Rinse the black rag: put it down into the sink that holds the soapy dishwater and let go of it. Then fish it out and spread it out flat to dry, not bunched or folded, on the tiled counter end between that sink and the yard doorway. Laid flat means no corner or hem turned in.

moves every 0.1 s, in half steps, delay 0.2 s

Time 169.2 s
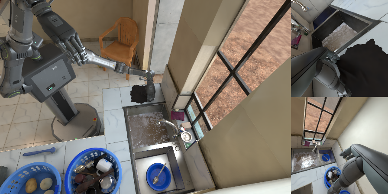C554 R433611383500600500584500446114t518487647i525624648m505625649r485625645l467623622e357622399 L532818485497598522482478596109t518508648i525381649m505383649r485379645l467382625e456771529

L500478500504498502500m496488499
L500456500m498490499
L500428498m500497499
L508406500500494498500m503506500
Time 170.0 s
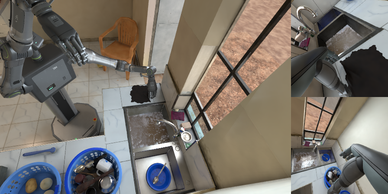C554 R433611383500600500584500446114t518487647i525624648m505625649r485625645l467623622e357622399 L535802484496598521476478595111t518508648i525381649m504378649r485379645l467382625e459765530

L556456498488476492500
L536470498492482492500
hold
L504492500
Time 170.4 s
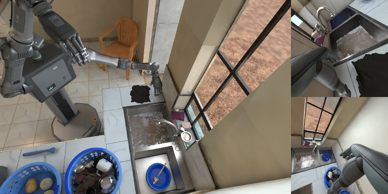C554 R434611383500600500584500446114t518487647i525624648m505625649r485625645l467623622e357622399 L546793484497599514461486591110t518508648i525381649m504380649r485379645l467382625e464756528

hold
hold
hold
hold
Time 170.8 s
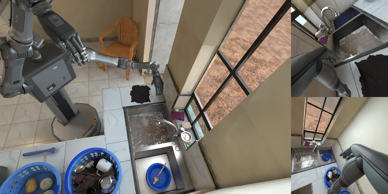C554 R433611383500600500584500446114t518487647i525624648m505625649r485625645l467623622e357622399 L548792484498599513458488590110t518508648i525381649m504380649r485379645l467382625e464755528

hold
L494496500
hold
hold
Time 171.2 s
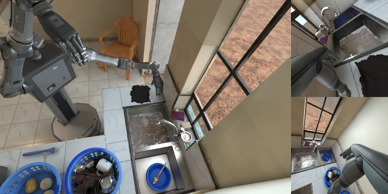C554 R433611383500600500584500446114t518487647i525624648m505625649r485625645l467623622e357622399 L548792484498599513458488590110t518508648i525381649m504380649r485379645l467382625e464755528

hold
L492500500500494502500
L486502500500488502500
L480506502500478504500
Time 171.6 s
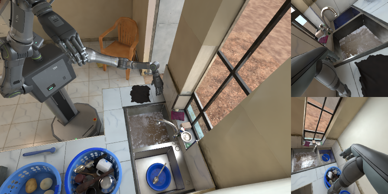C554 R433611383500600500584500446114t518487647i525624648m505625649r485625645l467623622e357622399 L548792484498599513458488590110t518508648i525381649m504380649r485379645l467382625e464755528

L476508502498470504500
L474510504498464504500
L472512504498460504500
L470514504498458506500
